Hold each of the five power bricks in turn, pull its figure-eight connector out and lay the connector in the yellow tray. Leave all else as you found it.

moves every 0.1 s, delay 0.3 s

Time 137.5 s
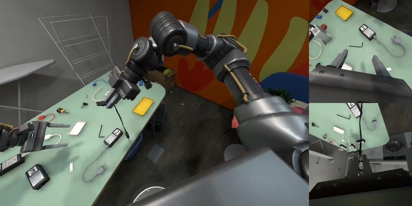C546 R457569314433569473557525422013e559538352 L398616308553573543514542410074e343548218 E481546

B509501519
B507501515
R501500499500501500500 L501500500 B504501510
R501500500
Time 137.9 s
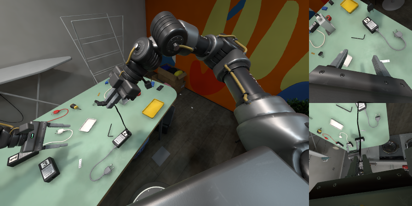C546 R457569314433569473557524422013e561538350 L398616307553573543514542410074e344548219 E481546

hold
hold
hold
hold
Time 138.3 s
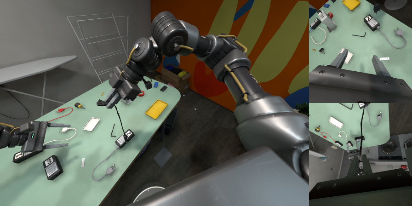C546 R457569314433569473556524421013e561538350 L398616308553573543514542410074e344548219 E481546

hold
hold
hold
B500500500
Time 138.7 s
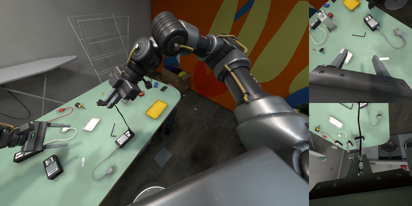C546 R457569314433569473556524421013e561538350 L398616308553573543514542410074e344548219 E481546

hold
R494496507503500501500
R486492517507500502500
R477486529513499503500
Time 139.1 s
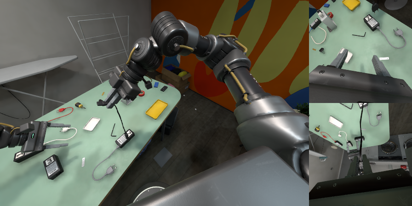C546 R457569314433569473556524421013e561538350 L398616308553573543514542410074e343548219 E481546

R469482540517499504500
R464478545520500504500
R463478546520500504500
R464477545521500503500
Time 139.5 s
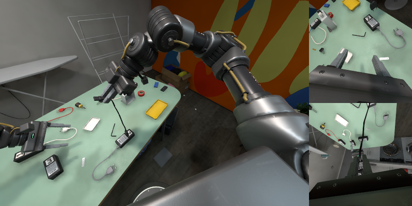C546 R450565323431570481556536426013e555532349 L398616308553573543514542410074e343548219 E481546

R465478545521500502500e472475487
R468480543520499501500e472476486
R471483542520499500500
R479490538518498498500
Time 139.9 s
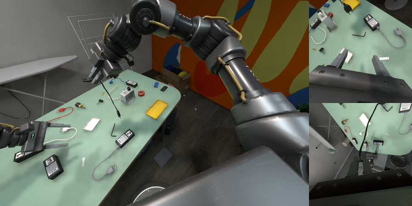C546 R433555343428569503555560442013e543522344 L398616308553573543514542410074e343548219 E481546

R487498533517497496500
R496507528515495494500
R503514523513494492500
R512523518511492490500
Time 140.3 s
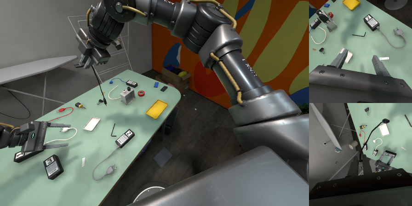C546 R425551358429568516558570459013e533516339 L398616308553573543514542410074e344548220 E481546

R519530513509491488500
R527538508507490486500
R533543504505489486500
R537547502503487485500
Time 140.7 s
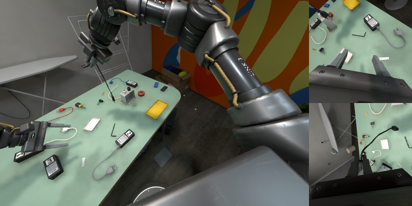C546 R427558367435573522570568478013e531516339 L398616308553573543514542410074e344548220 E481546

R539548501503487485500e513508507
R538548501502487485500e511506505
R538548500502486485500e509509506
R539548501501485485500e507512506
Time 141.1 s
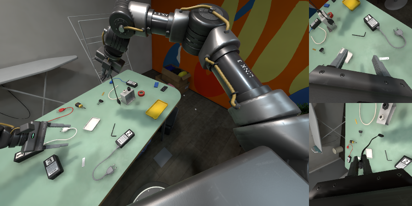C546 R442579369450585517586551498013e537520342 L398616308553573543514542410074e343548219 E481546

R539548501500485486500
R539548501500485486500
R539547501500485486500
R539546501499485486500
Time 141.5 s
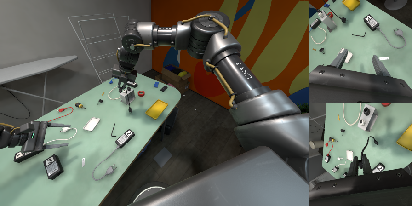C546 R458599369466593510593532518013e540525344 L398616308553573543514542410074e344548219 E481546

R538547500498485487500
R538547501497485487500
R539547501497485488500
R536543501496486489500
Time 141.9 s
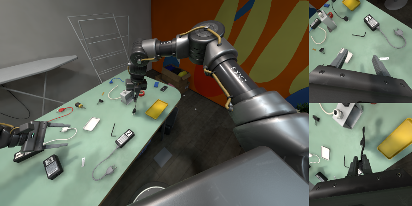C546 R472616370481598504592516536013e541531347 L398616308553573543514542410074e343548219 E481546

R533539501496487490500
R524528500497490492500
R514516500499494495500
R506506500e496499499
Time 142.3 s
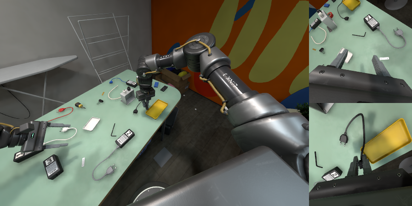C546 R489637370500600496583503556013e539540348 L398616308553573543514542410074e343548219 E481546

hold
hold
hold
R500500500
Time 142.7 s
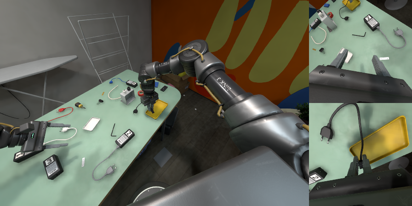C546 R493642371504600495579499561013e538541348 L398616308553573543514542410074e344548219 E481546

hold
hold
R501504499
R503510499
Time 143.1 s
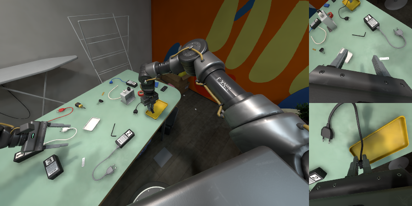C546 R493642371504600495580500561013e538542348 L398616308553573543514542410074e343548219 E481546

R506516499
R507520499e506518503
R507520498499500500500e508521504
R505516498499500500510
R503509499
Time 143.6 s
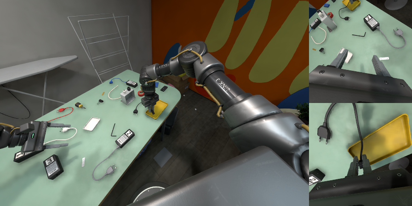C546 R495647370504600495580499561014e539546349 L398616308553573543514542410074e344548219 E481546

R501504499
hold
hold
hold
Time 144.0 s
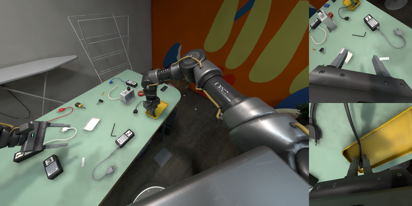C546 R496652370504600494580500560024e540550349 L398616308553573543514542410074e343548219 E481546

hold
hold
hold
hold
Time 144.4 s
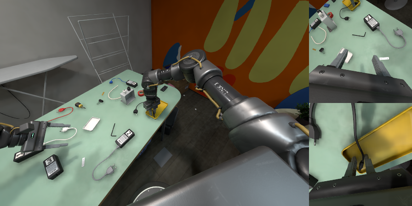C546 R496652370504600494580500560024e540550349 L398616308553573543514542410074e343548219 E481546

hold
E507500
E529500
E561500
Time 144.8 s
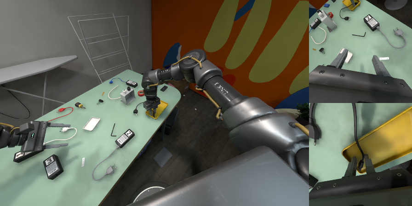C546 R496652370504600494580500560024e540550349 L398616308553573543514542410074e343548219 E481546

E591500
E604501
E597501
E570500
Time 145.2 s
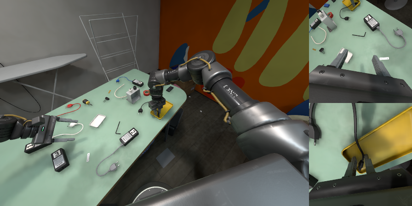C546 R517652369503600494588500548024e558550342 L410616322559573534500542409074e344548243 E490546

hold
hold
hold
hold
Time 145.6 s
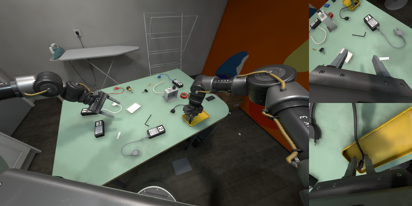C546 R568652352501600493599500511024e595550312 L452616350567573510466542416074e360548301 E512546

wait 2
R500498500 L499500501500499500500
R500492500 L490503505500496500500
R500482500 L479506510500492500500
R500467500 L466510517501486500500
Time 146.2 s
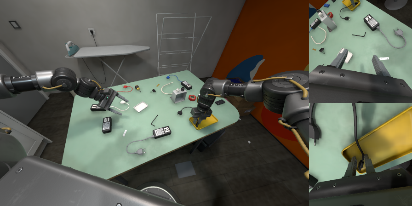C546 R572652350501600493600500508024e598550309 L456616351568573507463542417074e362548306 E514546

R499457501 L456513522501482500500
R500460500 L451514525501480499500
R500472500 L450514525501480499500
R501487500 L452515525499481499500
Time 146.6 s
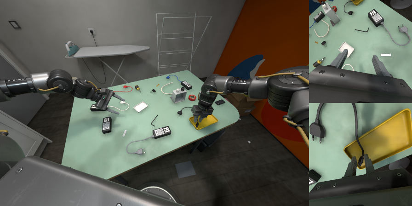C546 R572643350501600493600500508024e599542308 L445619356566573518476543413074e357552298 E514546

L452515524497484499500
L453515522492491497500
L452516520486497495500e507498516
L453515520483501493500e517495530
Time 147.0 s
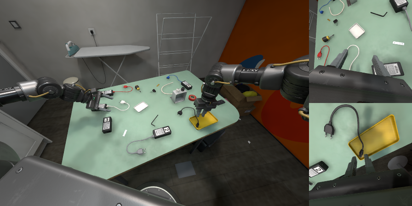C546 R572632351501600493600500508024e600537307 L422626368559572535504542409074e353555291 E514546

L454514519483502492500
L457514517483502492500
L461513516484502493500
L470509513488502495500e537512543
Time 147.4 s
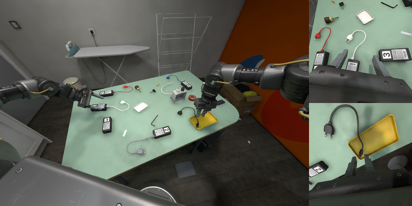C546 R572633351501600493600500508024e600537307 L402632376566572520508520402074e359554301 E514546

L480506509492501497500e529515529
L489503504496501499500
hold
L500500499500500500500
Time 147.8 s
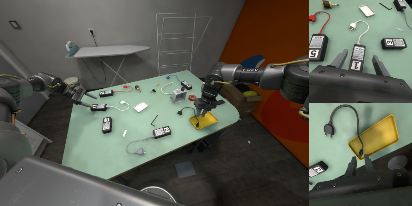C546 R572633350501600493600500508024e600537307 L388636381573568506506501400074e373559318 E514546

hold
hold
R500500500 L502506500
L504513500
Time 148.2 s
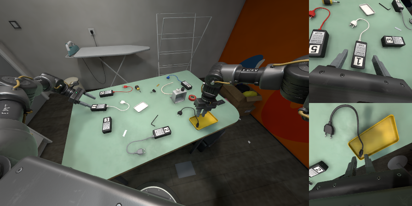C546 R572633351501600493600500508024e600537307 L387636381573568505506500400074e374561320 E514546

L506519500
L507522500
L507522500
L506518500
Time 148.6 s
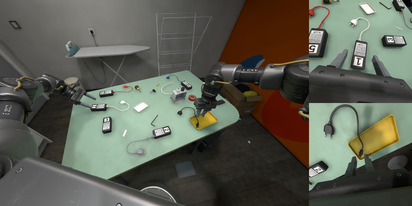C546 R572633351501600493600500508024e600537307 L389641382573568505506500400074e375564320 E514546

L505513500
L504509500
L502505500
hold
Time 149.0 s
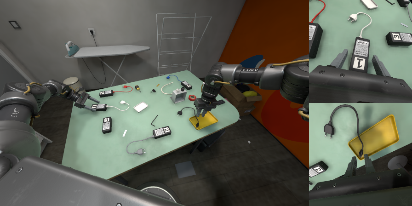C546 R572633350501600493600500508024e600537307 L391648382573568504506500400074e377570321 E514546

hold
L500499499500500500460
L500499499500500500460
L500499500500500500460
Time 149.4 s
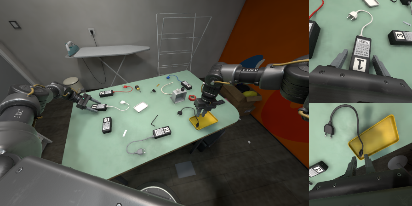C546 R572633350501600493600500508024e600537307 L392650382573568505506500400074e378571321 E514546

L500500500500500500460
L501500500500500500490
L501500500500500500490
L500500500500500500490
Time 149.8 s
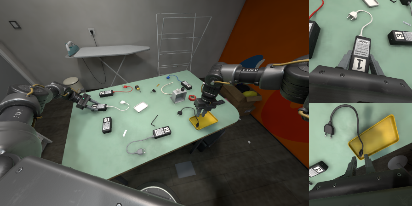C546 R572633351501600493600500508024e600537307 L392650382573568505506500400050e378571321 E514546

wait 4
R496494501503498502500 L500493499
R491488503507495503500 L501484500
R487480505511492505500 L506469502502500500500
R483474506514490506500 L511458503505500501500
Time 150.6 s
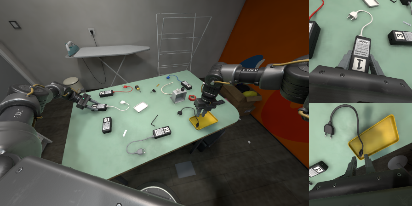C546 R572632351500600494600501509024e601537306 L392650381573568505506500400050e377570320 E514546

R481471507515489506500 L517451505508500502500
R481470507516489506500 L522447508510500503500
R480471507516489506500 L525446510511500503500
R480470508516488506500 L525446510511500503500
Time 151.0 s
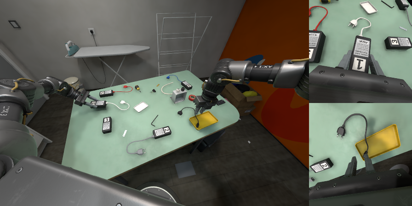C546 R565622353492599512597505523024e608531302 L396635383571569509506507400050e370556315 E514546

R479470508516488506500e513489488 L525446509510500503500
R479469508516489505500e512489488 L525446509510500503500
R479468507516489505500e511491489 L526446510511500504500
R479468506515488504509 L525447510511500504500
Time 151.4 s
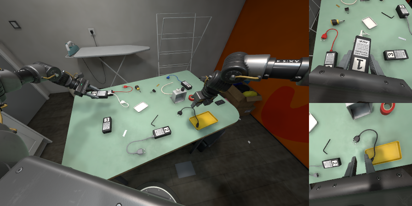C546 R557612356482594529592506538024e614526297 L405615387568571519506521402050e364545308 E514546

R480469505512488500500 L526449508510500504500
R480469506510488495500 L529451507510501504500
R481469506508488490500 L532457505509503503500
R482470505507488487500 L534463503507504502500
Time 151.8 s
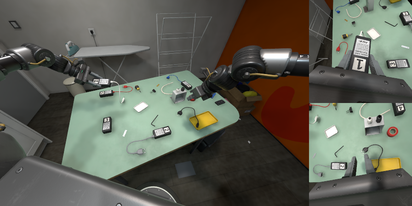C546 R549599359470584545584501554031e617522293 L415594391563571530505535407050e363537305 E514546

R481470504507488486500 L539469499506505502500
R482470505507489485500 L544476496505506502500
R483468505507491484500e461467498 L549482493504507501500
R483467505508492484500e459467496 L553488491503509500500
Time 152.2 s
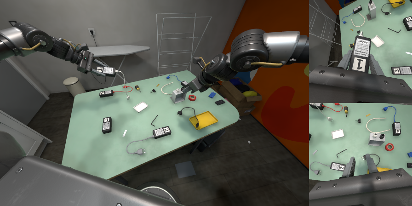C546 R541586361474583550572482567033e607511294 L429577393561570536499546411050e367531307 E514546

R482467506508492483500e458469494 L556493488502511499500
R482468506507493483500 L557497487501511499500
R485473505506494486500 L558498486501511499500
R489480503504496489500 L558498486501511499500
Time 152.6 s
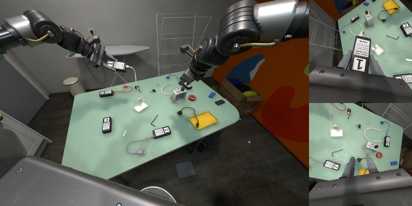C546 R533572363486582556556460572033e590498292 L450570390564570532488551415050e374526314 E514546

R495488502503497494500 L560498486502511498500
R499495500 L559498486502511498500
R501499500500500500500 L557498487501510498500
L554497488501510498500e533494517
